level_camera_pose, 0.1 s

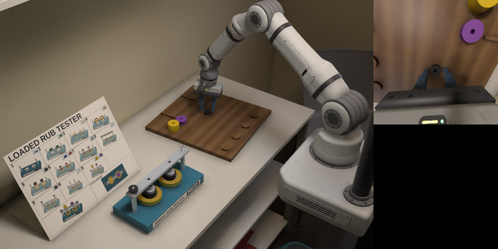R 95 1156 1720, 0 100 0, -96 0 29, 38. Base. Camera 1203, 0 58 81, 100 -1 0
R524789680500600500404500529038 B500500500

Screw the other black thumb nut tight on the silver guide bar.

R524791680500600500404499528038
